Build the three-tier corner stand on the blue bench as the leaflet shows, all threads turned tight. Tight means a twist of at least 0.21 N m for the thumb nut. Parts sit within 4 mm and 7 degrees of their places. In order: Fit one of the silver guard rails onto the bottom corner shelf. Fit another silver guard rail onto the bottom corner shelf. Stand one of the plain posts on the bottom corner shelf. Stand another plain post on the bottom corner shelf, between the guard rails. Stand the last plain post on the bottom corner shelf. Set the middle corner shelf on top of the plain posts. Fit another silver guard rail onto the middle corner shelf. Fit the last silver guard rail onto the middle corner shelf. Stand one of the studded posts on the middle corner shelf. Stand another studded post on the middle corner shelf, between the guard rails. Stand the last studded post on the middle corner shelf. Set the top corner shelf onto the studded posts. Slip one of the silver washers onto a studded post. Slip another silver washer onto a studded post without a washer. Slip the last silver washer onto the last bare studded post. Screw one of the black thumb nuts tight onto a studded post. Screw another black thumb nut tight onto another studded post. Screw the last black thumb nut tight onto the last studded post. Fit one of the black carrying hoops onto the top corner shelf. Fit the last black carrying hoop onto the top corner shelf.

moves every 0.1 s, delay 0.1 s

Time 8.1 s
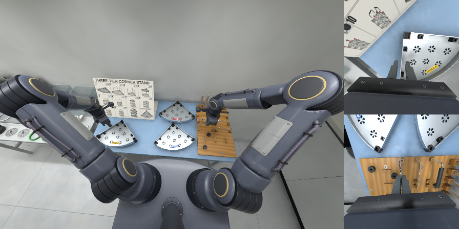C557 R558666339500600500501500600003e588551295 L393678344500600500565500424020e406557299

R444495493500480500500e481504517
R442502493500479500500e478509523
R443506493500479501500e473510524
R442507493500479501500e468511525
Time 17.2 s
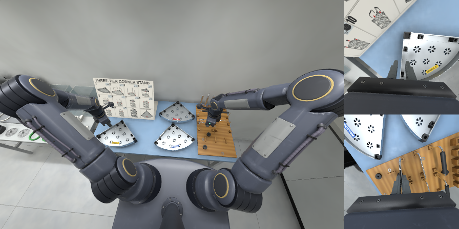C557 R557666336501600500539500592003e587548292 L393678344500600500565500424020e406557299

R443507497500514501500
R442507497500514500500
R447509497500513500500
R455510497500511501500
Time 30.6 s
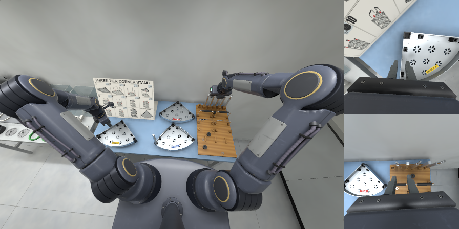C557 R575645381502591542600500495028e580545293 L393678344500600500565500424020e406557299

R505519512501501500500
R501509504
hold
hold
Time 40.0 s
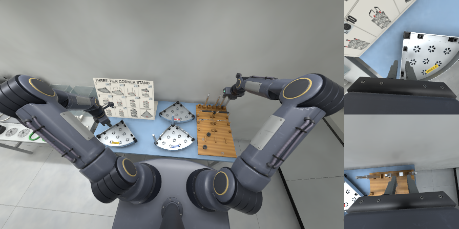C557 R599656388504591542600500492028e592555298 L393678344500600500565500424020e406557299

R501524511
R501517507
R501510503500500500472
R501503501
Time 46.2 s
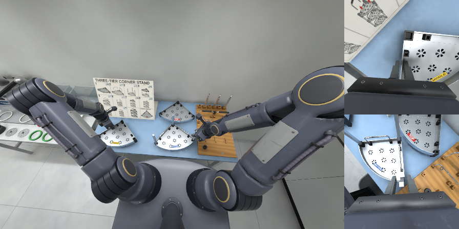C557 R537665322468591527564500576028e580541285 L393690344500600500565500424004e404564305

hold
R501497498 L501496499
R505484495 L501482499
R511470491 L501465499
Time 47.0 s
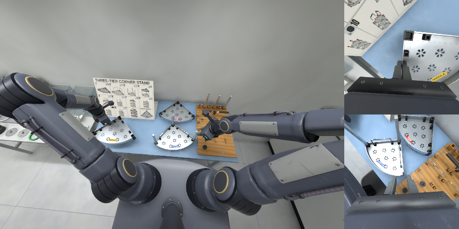C557 R542650318468591527564499577028e589536261 L394672344499600501565501424002e408553296

R521500526494486493500 L530454498
R524516537493482489500 L536459496499498499500
R524526542493481487500 L542466496500497500500
R523528544495481487500e504527561 L546472495
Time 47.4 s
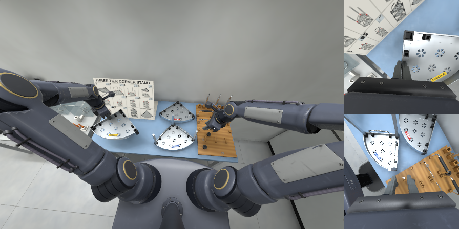C557 R551649327474595514548500588032e593540268 L406653343500600500566501425002e416542286

R523530545496480486500 L551478494499498499500
R523530544497481486500 L552482495499498499500
R520528540498483488500 L553485495499497499500
R516526532499486490500 L554485494
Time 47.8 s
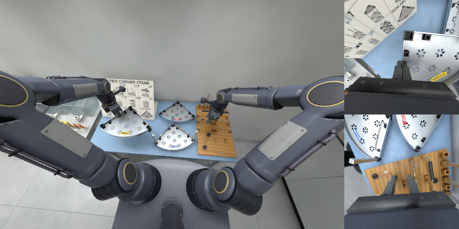C557 R561662346490599502522501598032e594552292 L426644341499600501569501428002e422537279

R510523519500492493500 L553485494499498499500
R503519507501497497500 L552486495499497499500
R500511501 L552486495500497499500
R500504499 L553486494500498499500
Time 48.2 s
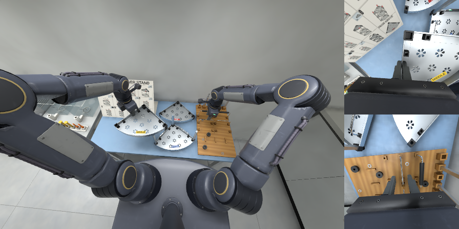C557 R565672355499600499509501600032e592560303 L448638340499600500572501431002e426535278

L553486494499498498500
L553487495499498498500
L553492496499498499500
L552500495500498499500
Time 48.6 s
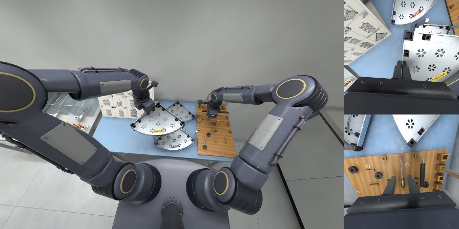C557 R565673355500600500509500600032e591561304 L470633338499600500574501433002e431535282

L542514496500498499500
L530526496
L515528497
L505523498
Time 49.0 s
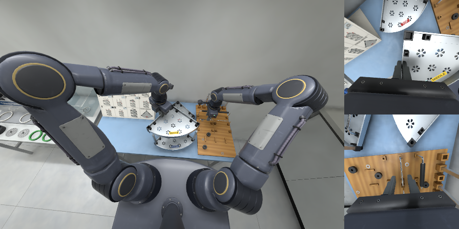C557 R565673355500600500509500600032e591561303 L488638336499600501576501436002e439537292

L500514499
hold
hold
L499498499499499499500
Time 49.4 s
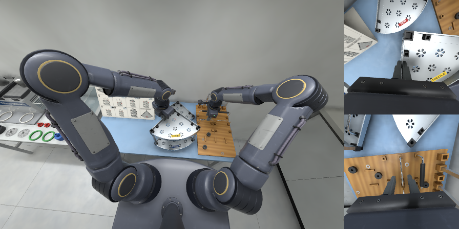C557 R565673355500600500509500600032e591561303 L490645336499600501576501435002e442538296

hold
L500498499
hold
hold
hold
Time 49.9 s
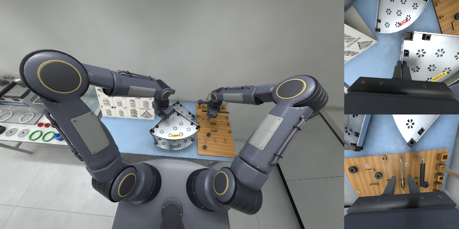C557 R565673355500600500509500600032e591561303 L490645336499600500577500436002e442539296

R499499500
hold
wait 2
L500502498499500498500
L500506498
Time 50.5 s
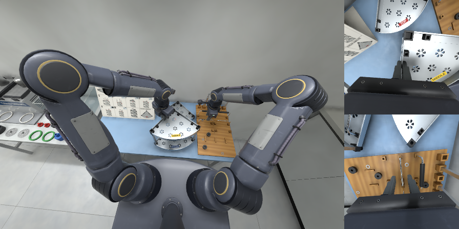C557 R565673355500600500509500600032e591561304 L490645336500600500577500436002e442538296

L499507498
L499506498499501499500
L500507498
L500509499
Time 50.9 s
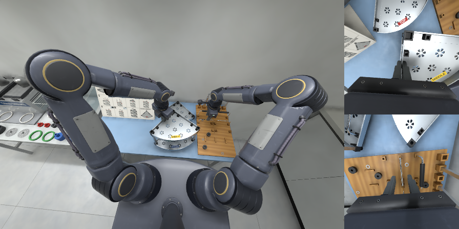C557 R565673355500600500509500600032e591561304 L490649336501600499576499435002e442539298

L500511499
L499513499
L498509499
L498506498
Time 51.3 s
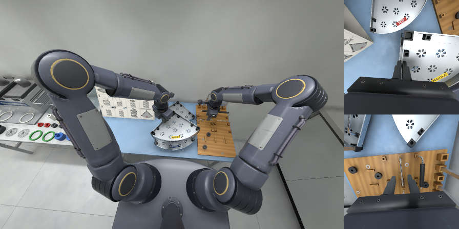C557 R565673355500600500509500600032e591561304 L490652336504600498576496435003e442541301

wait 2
L499497498
L499488498
L499481498
L500479498
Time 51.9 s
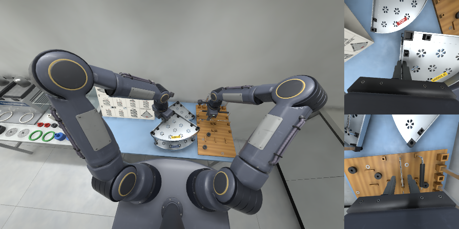C557 R565673355500600500509500600032e591561303 L490650336502600498576497435002e442540299

L500486499
hold
L500498499
hold
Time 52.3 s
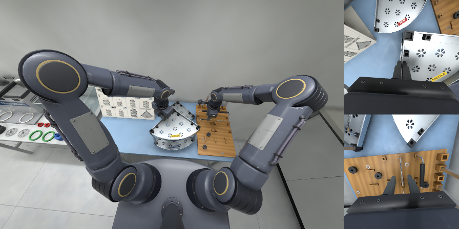C557 R565673355500600500509500600032e591561304 L490645336501600499576499435002e441539296

hold
hold
hold
L499499499
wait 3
L500502499
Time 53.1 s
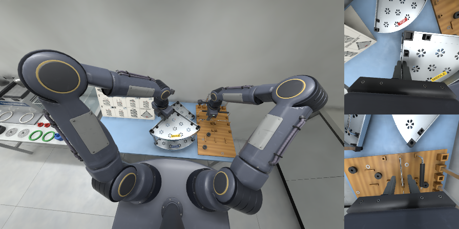C557 R565673355500600500509500600032e591561303 L489645336501600499576499435002e441539296

L500505499
L499507498499499500500
L500507499e501505508
L500507499e500505508
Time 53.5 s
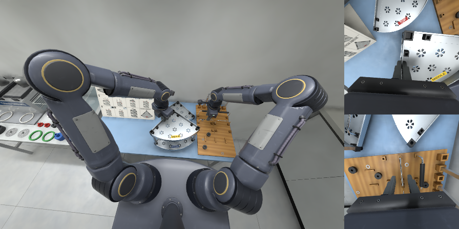C557 R565673355500600500509500600032e591561303 L489648335500600499577499436002e442539298

L500508499e501504507
L499511498e503505508
L500512499e504505509
L500508499e502504507
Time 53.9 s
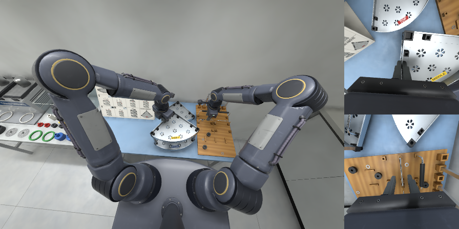C557 R565673355500600500509500600032e591561304 L489653335500600498577499436002e443541301

Le500502503
hold
hold
R499511499
R499522498
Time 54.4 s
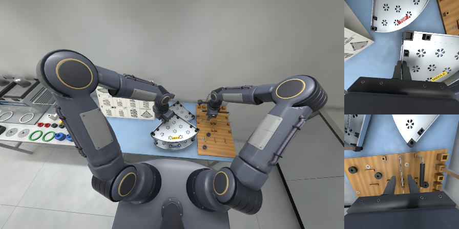C557 R565673355500600500509500600032e591561304 L489654336500600498577499436002e444541302

R499524498
R500518499
R500512500
R500508499500499500468 L499502498500500500517
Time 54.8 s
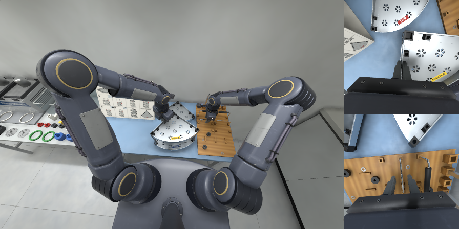C557 R565682355499600500509500600032e591566308 L489654336500600498577499436002e443541302

hold
hold
R499499500
hold
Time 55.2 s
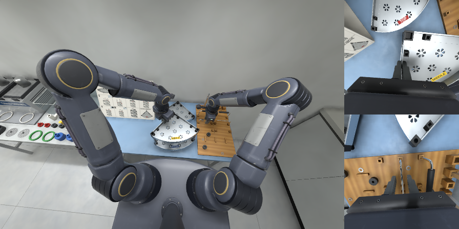C557 R565684355499600500508500600022e591567309 L489654336500600499577499436002e444541302

hold
hold
L500501498
R500497499 L500499498
R500483499 L500485498
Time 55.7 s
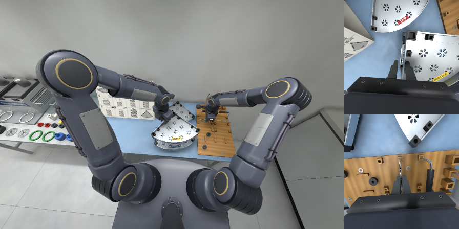C557 R565684355499600500508500600003e591567309 L489654336500600499577499436019e443541302

R499467499 L497470499
R496451498 L487464498
R493445496500498499500 L473469496500499500500
R486443495500495499500 L457479494
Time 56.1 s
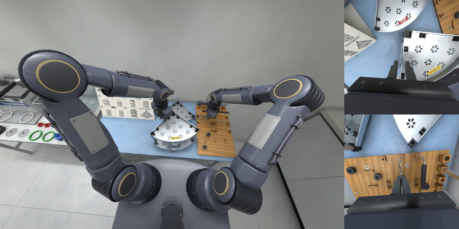C557 R564672355499600500508500600003e591560303 L487644335500600499577499436019e439538295

R479446493500492500500 L446489493500499500500
R470450490499489500500 L440497492500498500500
R463457488499487500500 L440501492
R456463486500485500500 L439502492501499501500
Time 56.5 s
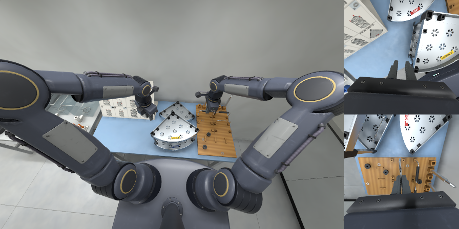C557 R556650352500600500497500600003e588549293 L467638333501600499578499438019e429535281

R452470485500483500500 L440501492501498501500
R449476483500481500500 L440501491
R448480483500481501500e486499507 L440501492500498500500
R446482483500481501500 L440502492
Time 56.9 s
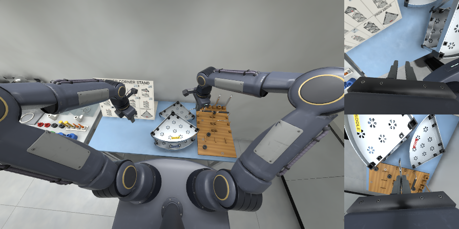C557 R537636346500600500473500596003e582545291 L442639330501600500579499439019e424534270

R446482483500481500500 L440502492500499501500
R446482482500480500500 L440501492500499501500
R447484483500481500500 L442501492500498501500
R447489483500481500500 L443501492
